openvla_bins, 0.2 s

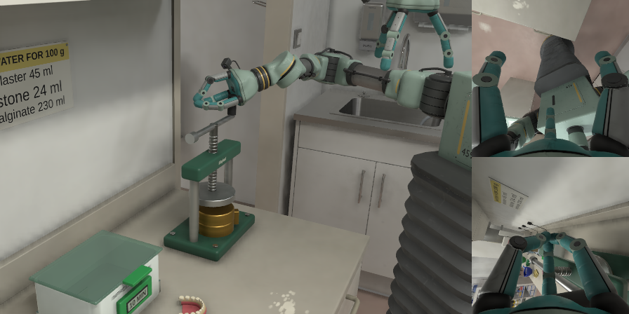R -89 -136 1229, -90 37 -24, 24 86 44, 0, tips 0 -7 145, 2 4 146, -8 0 147. L 327 -192 982, -4 93 36, -33 -35 88, 142, tips 0 82 147, 71 -41 147, -71 -41 147. Camera 643, 4 -93 -36

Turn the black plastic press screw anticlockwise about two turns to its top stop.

128 128 128 128 128 128 0 128 120 133 139 134 136 118 134 136 128 128 128 128 128 128 255 128 128 128 128 128 128 128 128 128
